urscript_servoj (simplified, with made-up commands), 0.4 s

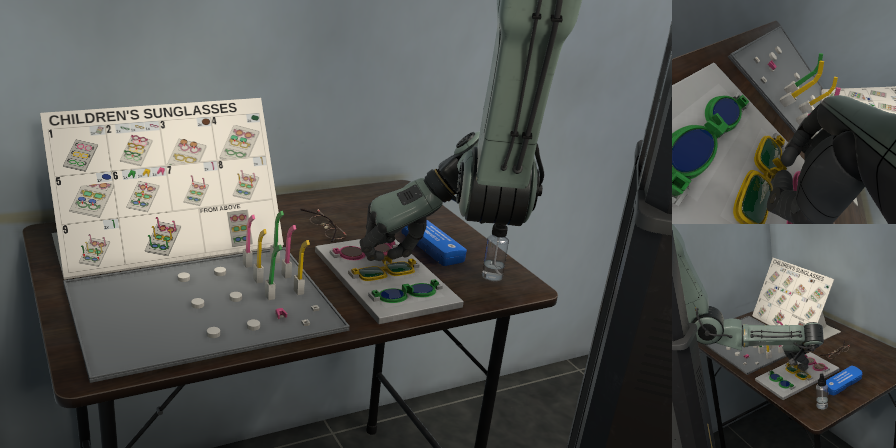R joints 78 10 74 45 -93 -126, 317 -368 38, 28 -15 -95, 74 66 11, 1, tips 22 41 128, 25 68 130, 8 54 75, -14 52 67. Torso joints 725. Base. Camera 8 897 722, 27 -86 -43, -94 -33 6
servoj([1.3548, 0.1700, 1.2850, 0.7923, -1.6213, -2.1952])
rq_move(252)
set_thumb([0.022, 0.041, 0.128])
set_index([0.025, 0.068, 0.130])
set_middle([0.008, 0.054, 0.075])
set_ring([-0.014, 0.052, 0.067])
set_torso([0.725])
set_base([0.000, 0.000, 0.0000])

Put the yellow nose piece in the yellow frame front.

servoj([1.3537, 0.1748, 1.2700, 0.7908, -1.6153, -2.2046])
rq_move(254)
set_thumb([0.023, 0.050, 0.124])
set_index([0.026, 0.060, 0.126])
set_base([0.000, 0.000, -0.0001])
